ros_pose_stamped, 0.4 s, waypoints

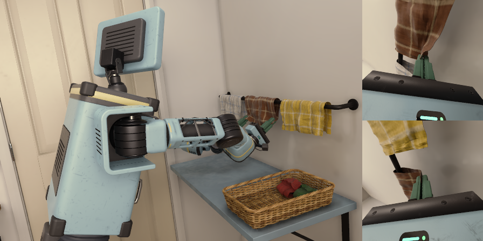R 747 -64 1074, 86 -10 50, 50 -5 -87, 2. L 759 133 1065, 86 -11 50, 50 -4 -87, 2. Base. Camera -166 -1042 1352, 42 89 -17, 89 -45 -13
right_pose: {position: {x: 0.7471, y: -0.0641, z: 1.0741}, orientation: {x: -0.333, y: 0.374, z: -0.643, w: 0.579}}
right_gripper: {position: 0.0024}
left_pose: {position: {x: 0.7595, y: 0.1328, z: 1.0653}, orientation: {x: -0.326, y: 0.378, z: -0.644, w: 0.580}}
left_gripper: {position: 0.0019}
base: {forward: 0.0000, left: 0.0000, turn_left: 0.000}

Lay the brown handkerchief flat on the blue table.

right_pose: {position: {x: 0.6906, y: -0.0638, z: 1.1258}, orientation: {x: -0.450, y: 0.511, z: -0.547, w: 0.488}}
right_gripper: {position: 0.0045}
left_pose: {position: {x: 0.7123, y: 0.1370, z: 1.1260}, orientation: {x: -0.446, y: 0.504, z: -0.550, w: 0.495}}
left_gripper: {position: 0.0050}
base: {forward: 0.0000, left: -0.0002, turn_left: 0.000}
